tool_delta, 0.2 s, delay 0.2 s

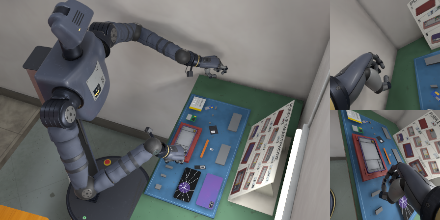R -25 1499 923, -3 100 1, 93 2 38, 11, tips 17 28 107, 17 65 108, 6 43 69, -10 41 61, -22 40 55. L 207 1397 1344, 45 89 3, -89 45 0, 13, tips 17 -27 106, 17 -66 108, 7 -44 74, -10 -40 66, -22 -39 60. Camera 1548, -4 78 63, 100 5 0

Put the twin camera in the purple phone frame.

R511528499500501466497t500501499i500497499m500500501r500500500l500500500 L500500500500500500501t500499500i500500500m500500500r500500500l500500500
